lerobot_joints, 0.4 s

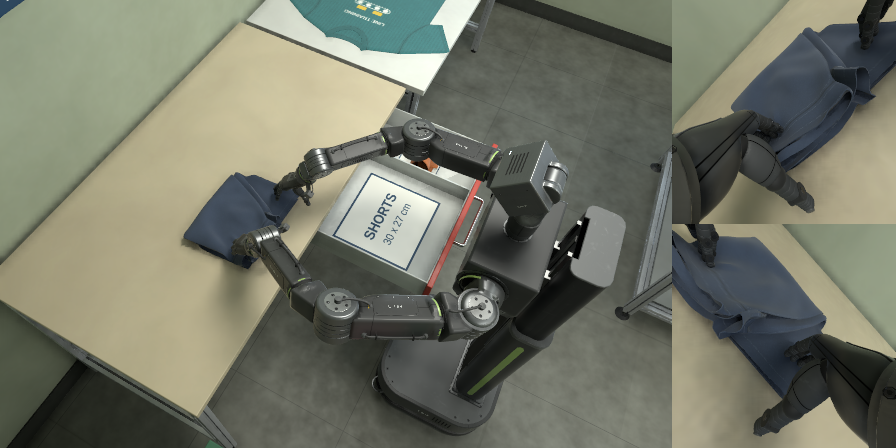R joints 83 10 -87 59 65 -64 45, 659 -2 842, -14 2 -99, 98 17 -13, 81, tips 13 -10 103, 18 89 104, 4 90 105, -11 90 102, -23 87 86. L joints 98 35 -115 70 92 -46 30, 663 215 846, -14 -3 -99, -98 15 13, 81, tips 13 11 103, 17 -89 104, 3 -90 105, -11 -91 102, -23 -85 87. Torso joints 625. Base. Camera 201 748 2158, 20 -48 -86, -89 -45 5
{"right_j1.pos": 82.6, "right_j2.pos": 10.3, "right_j3.pos": -87.2, "right_j4.pos": 59.2, "right_j5.pos": 64.8, "right_j6.pos": -63.6, "right_j7.pos": 44.7, "right_grip.pos": 100, "right_thumb_x.pos": 12.7, "right_thumb_y.pos": -10.3, "right_thumb_z.pos": 102.9, "right_index_x.pos": 17.8, "right_index_y.pos": 89.0, "right_index_z.pos": 104.1, "right_middle_x.pos": 4.0, "right_middle_y.pos": 90.4, "right_middle_z.pos": 105.2, "right_ring_x.pos": -10.5, "right_ring_y.pos": 89.8, "right_ring_z.pos": 102.5, "right_little_x.pos": -23.2, "right_little_y.pos": 86.8, "right_little_z.pos": 86.4, "left_j1.pos": 98.4, "left_j2.pos": 35.3, "left_j3.pos": -115.2, "left_j4.pos": 69.8, "left_j5.pos": 91.8, "left_j6.pos": -45.6, "left_j7.pos": 29.9, "left_grip.pos": 100, "left_thumb_x.pos": 12.6, "left_thumb_y.pos": 10.5, "left_thumb_z.pos": 103.2, "left_index_x.pos": 17.3, "left_index_y.pos": -89.3, "left_index_z.pos": 104.1, "left_middle_x.pos": 3.1, "left_middle_y.pos": -90.0, "left_middle_z.pos": 105.1, "left_ring_x.pos": -10.5, "left_ring_y.pos": -90.6, "left_ring_z.pos": 102.3, "left_little_x.pos": -22.8, "left_little_y.pos": -85.4, "left_little_z.pos": 87.0, "t1.pos": 625.1, "forward.pos": 0.0, "left.pos": 0.0, "turn_left.pos": 0.0}

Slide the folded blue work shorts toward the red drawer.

{"right_j1.pos": 82.1, "right_j2.pos": 17.1, "right_j3.pos": -87.1, "right_j4.pos": 68.2, "right_j5.pos": 64.1, "right_j6.pos": -64.8, "right_j7.pos": 47.0, "right_grip.pos": 100, "right_thumb_x.pos": 12.7, "right_thumb_y.pos": -10.4, "right_thumb_z.pos": 102.9, "right_index_x.pos": 17.7, "right_index_y.pos": 88.3, "right_index_z.pos": 104.3, "right_middle_x.pos": 3.6, "right_middle_y.pos": 88.3, "right_middle_z.pos": 106.2, "right_ring_x.pos": -10.5, "right_ring_y.pos": 90.6, "right_ring_z.pos": 101.7, "right_little_x.pos": -23.4, "right_little_y.pos": 87.4, "right_little_z.pos": 85.6, "left_j1.pos": 99.7, "left_j2.pos": 34.5, "left_j3.pos": -116.2, "left_j4.pos": 75.2, "left_j5.pos": 88.1, "left_j6.pos": -46.2, "left_j7.pos": 37.5, "left_grip.pos": 100, "left_thumb_x.pos": 12.7, "left_thumb_y.pos": 10.5, "left_thumb_z.pos": 103.3, "left_index_x.pos": 17.4, "left_index_y.pos": -89.2, "left_index_z.pos": 104.1, "left_middle_x.pos": 3.3, "left_middle_y.pos": -89.8, "left_middle_z.pos": 105.6, "left_ring_x.pos": -10.5, "left_ring_y.pos": -90.0, "left_ring_z.pos": 102.4, "left_little_x.pos": -24.1, "left_little_y.pos": -87.6, "left_little_z.pos": 85.6, "t1.pos": 624.9, "forward.pos": 0.0, "left.pos": 0.0, "turn_left.pos": 0.0}
